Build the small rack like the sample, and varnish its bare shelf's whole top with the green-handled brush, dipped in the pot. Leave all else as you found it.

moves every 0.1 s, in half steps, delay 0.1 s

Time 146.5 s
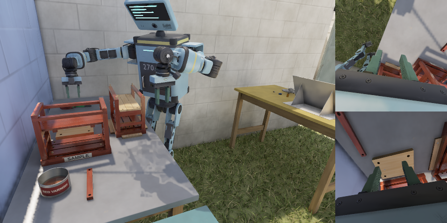C522 R350604552509597476594500535050e351546642 L495577469500600500416500445042e557540511

R407548515500502500500
R411548514
R414546515501502502500
R420544514
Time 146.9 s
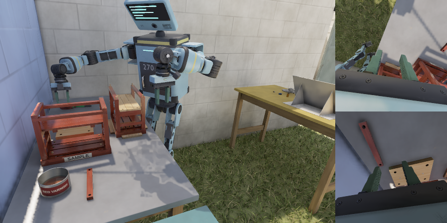C522 R329615555510597476594499534050e352551640 L495577469500600500416500445042e557540511

R439534510
R460522507
R480510502
R494502501500502500500
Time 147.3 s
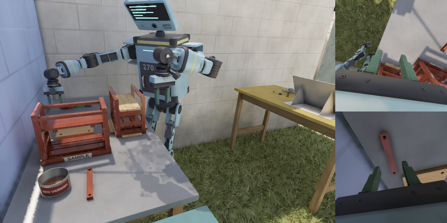C522 R316622557509597476594500534050e354555633 L495577469500600500416500445042e557540511

hold
hold
R501520497
R502542496
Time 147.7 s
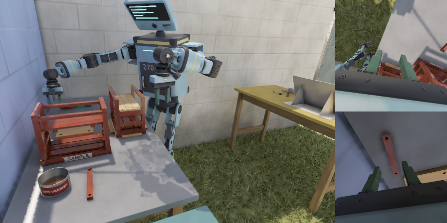C522 R314622557509597476594500533050e355555632 L495577469500600500416500445042e557540511

R502556496
R501558497499500503500
R502560499
R502558499
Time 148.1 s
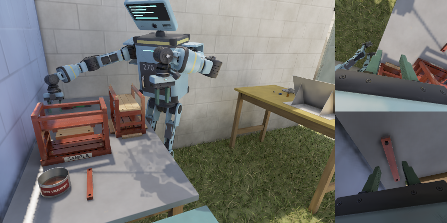C522 R315633557508597476594500533050e357560628 L495577469500600500416500445042e557540511

R501546502
R500534500500500500500
R500518500
hold
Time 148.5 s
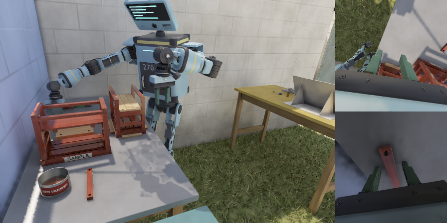C522 R315643557508597475594501533050e361566623 L495577469500600500416500445042e557540511

hold
R498500501500500500460
R498500501500500500460 L500500500
R500500500500500500460
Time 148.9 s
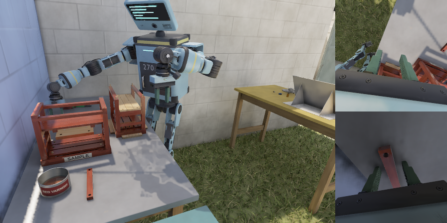C522 R315644556508597475594501533049e362566622 L495577469500600500416500445042e557540511

R500500500500500500465
hold
hold
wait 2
R502474499
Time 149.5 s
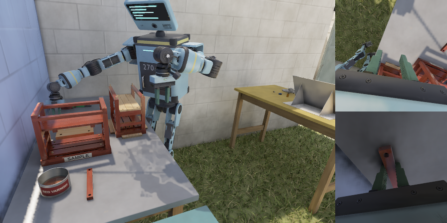C522 R315644556508597475594501533021e362566622 L495577469500600500416500445042e557540511

R504448500500498500500e471466538
R518428503500490500500e464454553
R538422506499482498500
R558424508499474498500
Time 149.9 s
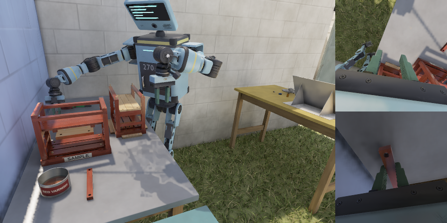C522 R316634557508597476593501536021e357560630 L495577469500600500416500445042e557540511

R571424510500468500500
R578426510500464500500
R579426512499464498500
R581426513501464497500
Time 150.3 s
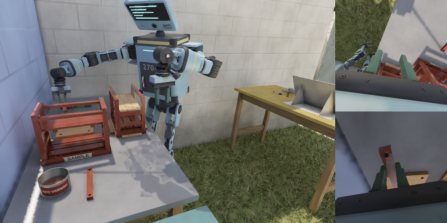C522 R331618559513597478583501556021e352552643 L495577469500600500416500445042e557540511

R581426513501462497500e492468523
R579426512499462498500
R579428512500464500500
R580428511502464499500
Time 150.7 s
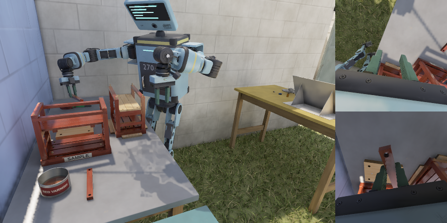C522 R346604563519597482567501574021e350546649 L495577469500600500417500445042e557540511

R581426513501462497500
R581428513499462498500
R582434515499462498500
R589440513502460499500
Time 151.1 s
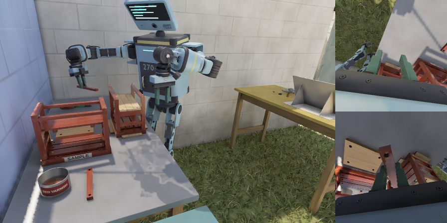C522 R366587566523597489542501591021e349542650 L495577469500600500417500445042e557540511

R592450516502458499500e502478476
R600462516499454498500
R602472520499454498500
R604482520502452499500
